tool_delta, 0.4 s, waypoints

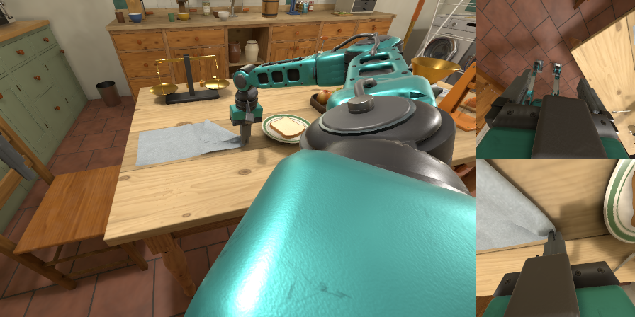R 23 414 567, -1 100 0, 97 0 26, 2. L -335 204 158, 0 100 0, 50 0 87, 94. Camera 446, 0 67 75, 100 0 0

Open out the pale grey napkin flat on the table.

R500503511500500500513
